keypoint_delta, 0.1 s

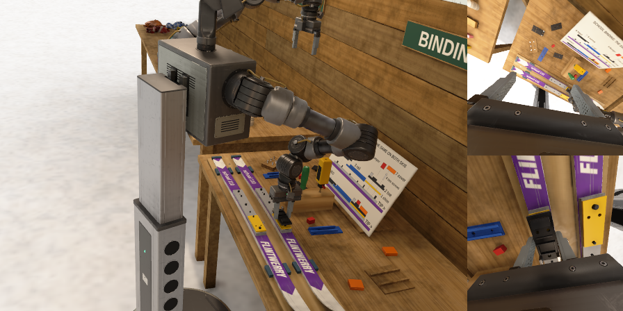R 258 937 1437, 0 100 -1, -96 0 -28, 41. L 329 406 1906, 0 100 0, 57 0 -83, 110. Base. Camera 1836, 3 44 90, 100 -8 0

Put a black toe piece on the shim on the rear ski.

R501503500491500497507500501 L500500499
